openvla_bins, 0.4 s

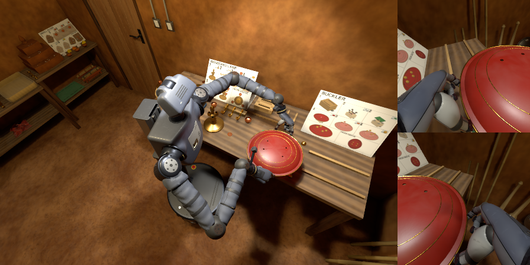R 378 228 1084, 35 19 92, 84 38 -40, 52, tips 9 1 124, 13 93 125, 6 44 72, -9 40 64, -21 39 58. L 540 6 1219, -14 86 49, -85 -36 39, 52, tips 8 -1 124, 13 -93 125, 6 -44 72, -9 -41 64, -22 -39 58. Base. Camera 1165, -12 -59 -80

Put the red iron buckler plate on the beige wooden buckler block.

134 93 176 128 131 131 140 128 128 128 128 128 128 128 128 128 128 128 128 128 128 128 139 96 173 128 131 132 141 128 128 128 128 128 128 128 128 128 128 128 128 128 128 128 128 128 128
